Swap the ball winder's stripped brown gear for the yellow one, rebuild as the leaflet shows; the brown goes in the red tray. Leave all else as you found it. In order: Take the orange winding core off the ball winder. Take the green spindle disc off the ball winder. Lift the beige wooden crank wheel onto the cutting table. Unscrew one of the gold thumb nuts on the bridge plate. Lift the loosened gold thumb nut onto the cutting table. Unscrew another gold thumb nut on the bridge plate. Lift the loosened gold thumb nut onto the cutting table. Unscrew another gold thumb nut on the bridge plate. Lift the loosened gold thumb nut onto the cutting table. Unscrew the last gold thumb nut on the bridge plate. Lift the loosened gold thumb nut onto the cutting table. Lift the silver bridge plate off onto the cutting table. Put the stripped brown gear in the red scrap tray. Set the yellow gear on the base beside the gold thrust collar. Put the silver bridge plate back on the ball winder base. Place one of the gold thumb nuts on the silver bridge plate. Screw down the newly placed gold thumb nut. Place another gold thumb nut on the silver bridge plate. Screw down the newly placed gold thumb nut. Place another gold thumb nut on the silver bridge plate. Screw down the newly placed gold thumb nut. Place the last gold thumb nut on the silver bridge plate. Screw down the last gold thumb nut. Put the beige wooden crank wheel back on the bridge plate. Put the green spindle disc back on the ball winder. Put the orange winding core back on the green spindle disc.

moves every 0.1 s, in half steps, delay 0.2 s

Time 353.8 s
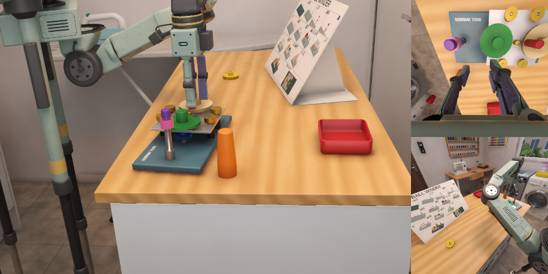C523 R489581498501600499525500597042e490549581

R477562536
R491558513
R497540503
R500522500
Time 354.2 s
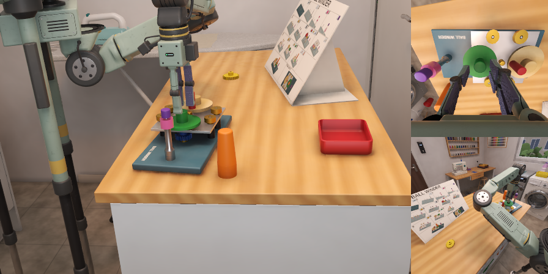C523 R482591509501600500525500597042e493552595

R500512500
R500506500
hold
hold
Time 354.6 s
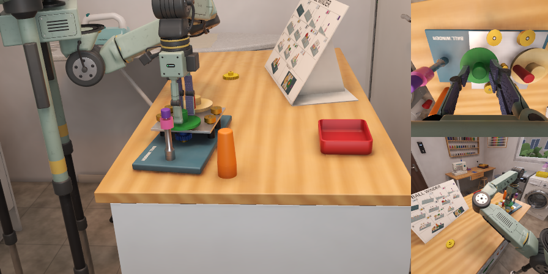C523 R481595509500600500525500597042e494555596

R500502500
R500504500500500500477
hold
hold
hold
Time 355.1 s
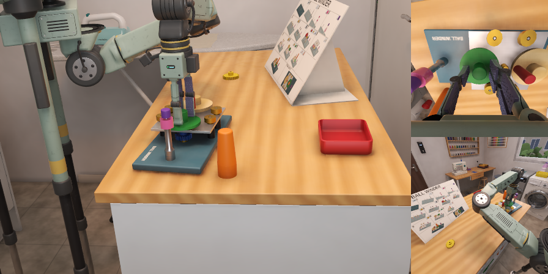C523 R481596509500600500525500597040e494555596

hold
hold
hold
R500500500500500500492
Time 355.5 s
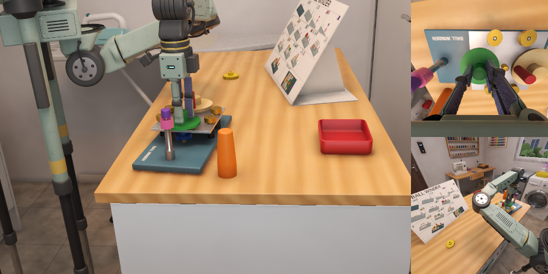C523 R481596509500600500525500597027e494555596

hold
R499494502
R499488502
R500484500
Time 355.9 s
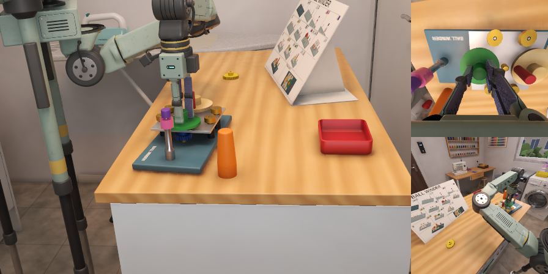C523 R481596509500600500525500597026e494555596

R500484500
R500488500
R500490500
R500492500
